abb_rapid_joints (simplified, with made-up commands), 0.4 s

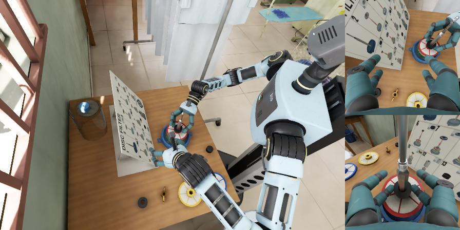R joints 31 19 -53 107 -119 52 -116, 420 131 115, 14 85 -50, 99 -17 0, 58, tips 19 -38 131, 19 36 131, -19 26 131, -19 -26 131. L joints -19 64 35 127 -88 77 -112, 430 311 220, 46 -46 -76, -71 -70 0, 89, tips 19 53 131, 19 -53 131, -19 -53 131, -19 53 131. Torso joints 686. Base. Camera 392 594 848, 9 -58 -81, -93 -33 13
T_ROB_R: MoveAbsJ [30.8,19.2,-53.2,106.6,-119.3,52.1,-115.8], v10, fine, tool0;
T_ROB_R: g_MoveTo 58.1;
T_ROB_R: Set_thumb [18.6,-38.0,131.3];
T_ROB_R: Set_index [18.6,36.3,131.4];
T_ROB_R: Set_middle [-18.6,25.9,130.9];
T_ROB_R: Set_ring [-18.6,-25.5,130.8];
T_ROB_L: MoveAbsJ [-19.1,64.1,34.8,126.8,-87.6,77.1,-111.6], v10, fine, tool0;
T_ROB_L: g_MoveTo 89.2;
T_ROB_L: Set_thumb [18.6,52.8,131.0];
T_ROB_L: Set_index [18.6,-52.6,131.3];
T_ROB_L: Set_middle [-18.6,-52.7,130.9];
T_ROB_L: Set_ring [-18.6,53.2,131.1];
Set_torso [685.6];
Set_base [0.0,0.0,0.0];

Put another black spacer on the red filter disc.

T_ROB_R: MoveAbsJ [29.9,29.1,-47.7,117.7,-115.5,55.7,-111.5], v150, fine, tool0;
T_ROB_R: g_MoveTo 89.6;
T_ROB_R: Set_thumb [18.6,-52.6,130.8];
T_ROB_R: Set_index [18.6,52.8,130.8];
T_ROB_R: Set_middle [-18.6,42.4,132.6];
T_ROB_R: Set_ring [-18.6,-42.8,132.5];
T_ROB_L: g_MoveTo 89.6;
T_ROB_L: Set_thumb [18.6,53.0,131.5];
T_ROB_L: Set_index [18.6,-52.9,131.3];
T_ROB_L: Set_middle [-18.6,-52.5,131.1];
T_ROB_L: Set_ring [-18.6,52.4,131.0];
Set_base [-0.1,0.1,0.0];
